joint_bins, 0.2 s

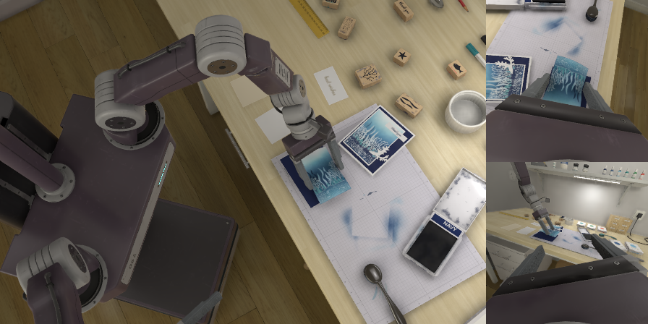R joints 43 50 125 76 82 -18, 406 -164 1073, 49 85 -16, 83 -41 38, 110. L joints 22 48 110 84 31 39, 506 225 932, 43 -37 -82, -66 -75 -1, 80. Torso joints 739. Camera 548 -204 2285, -17 28 -94, 96 28 -9

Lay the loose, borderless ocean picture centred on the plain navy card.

128 128 128 128 128 128 255 132 131 145 170 125 89 184 128
